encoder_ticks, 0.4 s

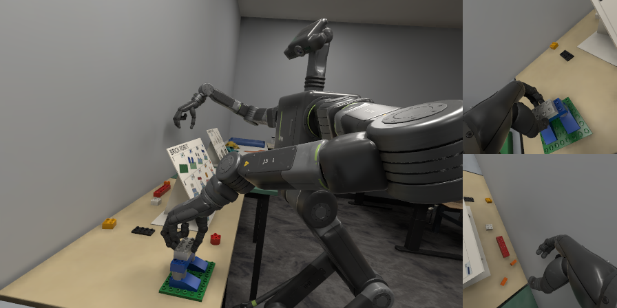R joints 79 80 -57 95 95 -74 -8, 459 -437 312, 0 1 -100, 92 39 0, 49, tips 15 15 124, 24 79 125, 6 79 125, -10 40 66, -21 39 59. L joints 70 78 -96 130 34 -48 60, 373 273 80, 1 0 -100, -97 23 -1, 25, tips 14 -24 124, 23 -64 124, 6 -65 123, -10 -42 56, -22 -42 51. Torso joints 306. Base. Camera 341 780 390, -11 -98 -16, -99 9 10
2952,2957,1397,3130,3130,1202,1957,49,15,15,124,24,79,125,6,79,125,-10,40,66,-21,39,59,2847,2936,951,3529,2438,1503,2729,25,14,-24,124,23,-64,124,6,-65,123,-10,-42,56,-22,-42,51,306,0,0,2048

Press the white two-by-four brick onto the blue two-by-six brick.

2953,2960,1398,3133,3132,1200,1958,49,15,15,124,23,79,125,6,79,125,-10,41,66,-21,39,59,2845,2938,950,3532,2443,1499,2726,27,14,-23,124,23,-66,124,7,-66,123,-10,-42,56,-21,-42,51,305,0,0,2048
